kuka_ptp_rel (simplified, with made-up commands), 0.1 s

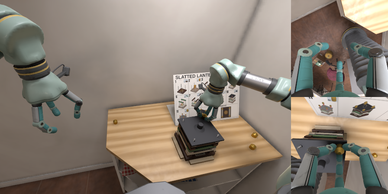R joints 85 78 -83 105 -127 113 -61, 411 -465 150, 0 0 -100, -62 -79 0, 19, tips 0 -18 146, 15 9 146, -15 8 146. L joints 113 29 -90 103 -108 118 -55, 451 108 316, 0 0 -100, 0 -100 0, 63, tips 0 40 147, 35 -20 147, -35 -20 147. Torso joints 379. Base. Camera 106 -34 607, 74 -29 -61, -36 -93 0

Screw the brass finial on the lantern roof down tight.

R: PTP_REL {A1 -1.30, A2 0.13, A3 1.53, A4 -0.04, A5 0.02, A6 0.01, A7 11.35}
R: GRIP(3.9)
L: GRIP(63.7)
